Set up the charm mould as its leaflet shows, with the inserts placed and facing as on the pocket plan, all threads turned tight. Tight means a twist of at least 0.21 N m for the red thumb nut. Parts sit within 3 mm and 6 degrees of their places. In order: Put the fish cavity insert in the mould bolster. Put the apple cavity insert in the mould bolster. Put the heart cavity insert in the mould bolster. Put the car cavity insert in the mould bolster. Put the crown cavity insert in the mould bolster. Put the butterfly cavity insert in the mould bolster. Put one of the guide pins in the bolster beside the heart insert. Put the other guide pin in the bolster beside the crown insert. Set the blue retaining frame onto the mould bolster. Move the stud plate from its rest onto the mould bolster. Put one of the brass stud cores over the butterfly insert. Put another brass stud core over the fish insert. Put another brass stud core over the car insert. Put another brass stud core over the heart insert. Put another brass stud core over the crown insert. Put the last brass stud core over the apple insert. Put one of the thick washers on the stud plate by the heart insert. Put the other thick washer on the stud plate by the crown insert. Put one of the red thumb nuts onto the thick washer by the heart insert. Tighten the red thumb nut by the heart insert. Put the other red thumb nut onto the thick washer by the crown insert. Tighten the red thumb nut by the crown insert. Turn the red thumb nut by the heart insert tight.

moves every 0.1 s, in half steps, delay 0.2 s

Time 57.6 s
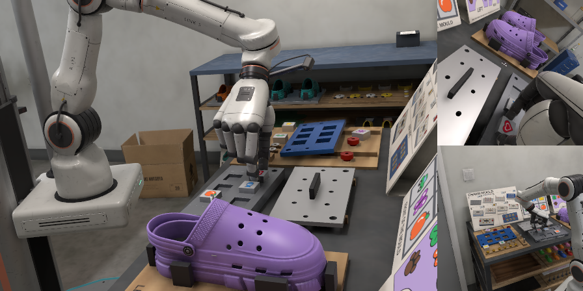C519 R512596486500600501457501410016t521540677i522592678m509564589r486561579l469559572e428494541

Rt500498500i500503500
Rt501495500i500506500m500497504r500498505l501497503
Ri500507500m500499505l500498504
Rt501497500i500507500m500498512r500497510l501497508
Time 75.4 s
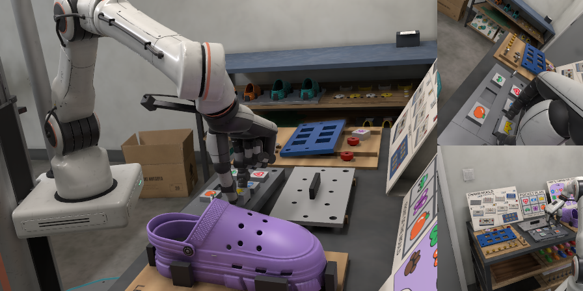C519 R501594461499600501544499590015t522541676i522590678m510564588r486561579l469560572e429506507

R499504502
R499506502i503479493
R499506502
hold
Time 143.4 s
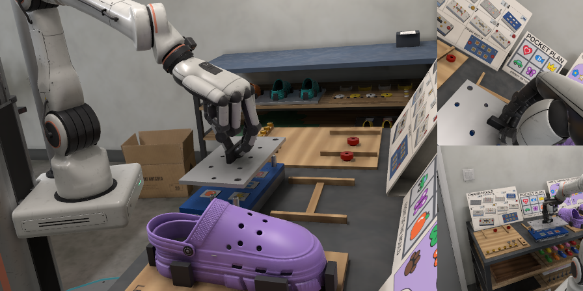C519 R501578476506600501588495453004t521552676i534577678m510578678r486561580l469559572e392488553

hold
hold
hold
R500500503499500502500
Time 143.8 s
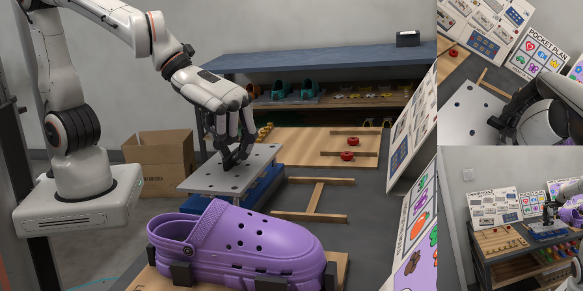C519 R500582477504600501588497453004t521552676i534577678m510578678r486561580l469559572e392488553

R500506503
R500510503
R500508500
R500508500
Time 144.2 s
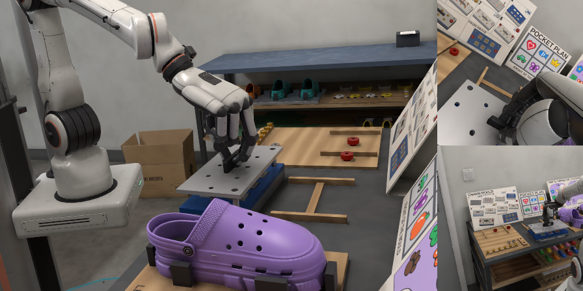C519 R500583477503600501588497453004t521552676i534577678m510578678r486561580l469559572e392488553

R500508497502502501500t505531487
R501508496503502503500
R502504494505500504500
hold
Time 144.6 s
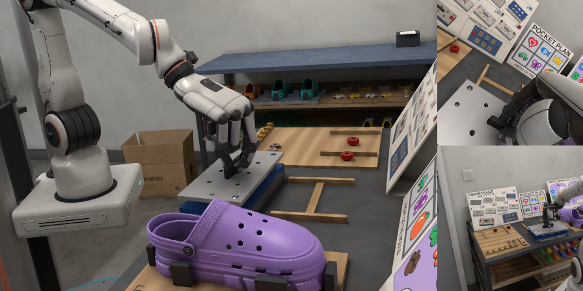C519 R500586477503600502588498453004t521552676i534577678m510578678r486561580l469559572e394488552

R500498500502500501500
hold
hold
R500498500
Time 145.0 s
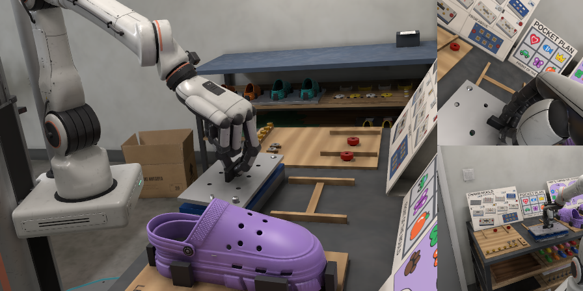C519 R500587476501600504588501453004t521552676i534577678m510578678r486561580l469559572e396488550

R500504500
R499508502498500499500
R499506502497500497500
R497504503495500496500
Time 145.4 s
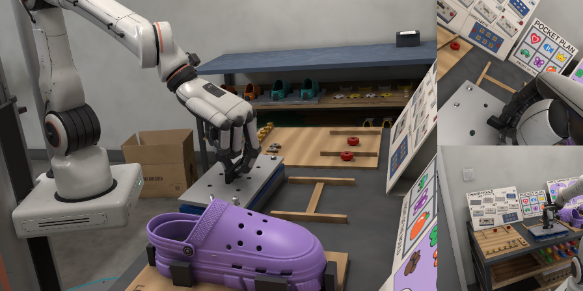C519 R500589476501600504588501453004t521552676i534577678m510578678r486561580l469559572e396488550

R496500505494500495500
hold
hold
R499496502
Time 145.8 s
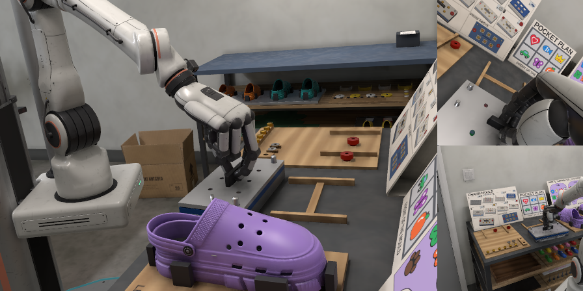C519 R500590477504600500588497453004t522552676i534577678m510578678r486561580l469559572e394488551

hold
hold
hold
R500500500t503516495i498492497m499492496
Rt500499500i500499500m500499500
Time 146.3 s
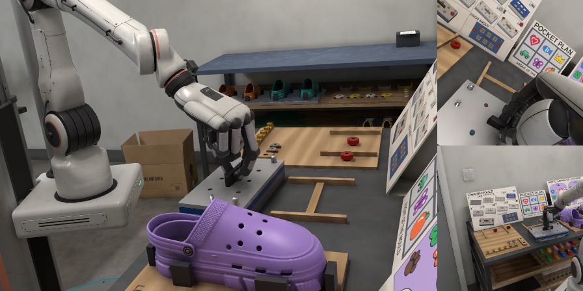C519 R500590477504600500588497453004t522552676i534577678m510578678r486561580l469559572e394488551

Ri500501500m500501500
Rt500499500i500502500m500502500
Rt500499500i500502500m500502500
Rt500498500i500503500m500503500
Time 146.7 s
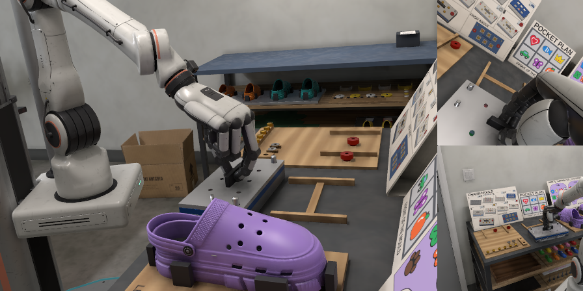C519 R500590477504600500588497453007t521550677i535578679m510579679r486561580l469559572e394488551

Rt500492499i500510499m500509499r500497504l501497503
Rt500491500i499511500m499510500r500496505l501496505
Rt500495500i499509500m499507500r500497509l501497508
Rr500499506l501499507
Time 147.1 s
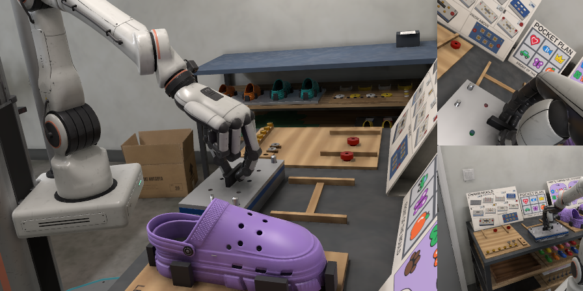C519 R500590477504600500588497453014t521547676i534582678m510583678r486561580l469559573e394488551

R499490502l501499504
R499476502t500501500r500500503l500500503
R500466500r500500503l500500503
R500464500r500500503
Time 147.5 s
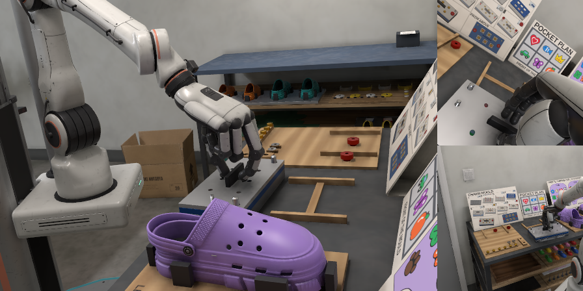C519 R500590477504600500588497453027t521542676i534591678m509590678r486557589l470555581e394488551

R498472499r500500503
hold
R500496500
hold
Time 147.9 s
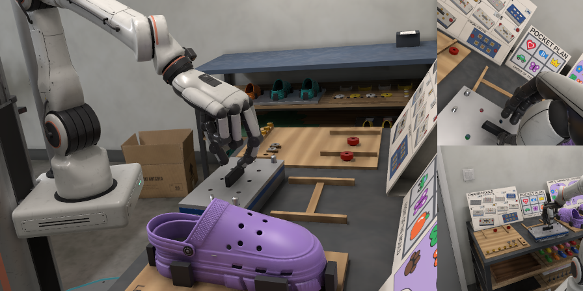C519 R500583477504600500588497453027t521543677i534591678m509590678r486557593l470555584e392488553

hold
R499500502t500498501i500502501m500499499
Rt500487503i499517503m499490492
Rt500468503i495536503m498473466
Rt500452499i491543499m499475446
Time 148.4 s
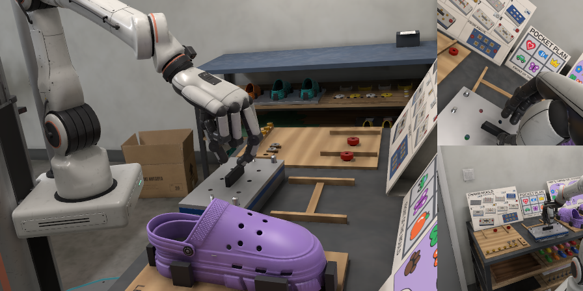C519 R500583477504600500588497453028t521541677i534592679m509589678r486557594l470555584e392488553

Rt501459497i493536496m500486444
Rt500472495i492524494m502496466
Rt500487497
Ri497505498m501500492
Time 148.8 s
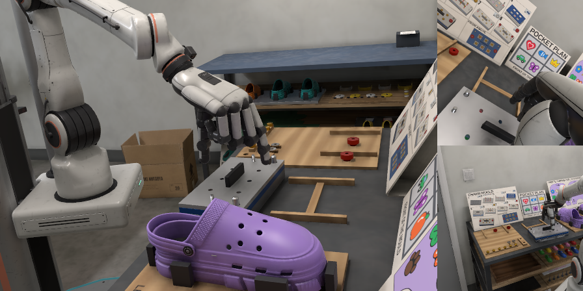C519 R500583477504600500588497453087t522493677i525640679m508562617r486557594l470555584e392488553

hold
Rm500501496
hold
hold
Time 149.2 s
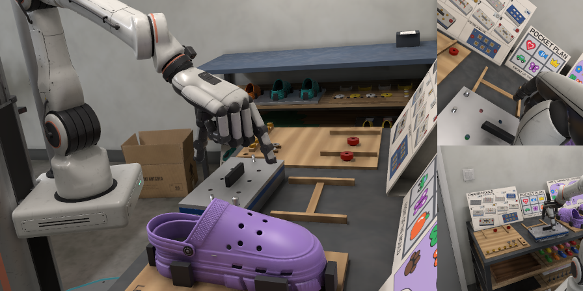C519 R500583477504600500588497453100t521484675i521648676m509562605r486557594l470555584e392488553

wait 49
R501500506t500509502i500489502
R501500511t500514502i500484502
R502502517t500515501i500483501
R504502521500498500500t500511500i500487500
R504502527t500509499i500487500
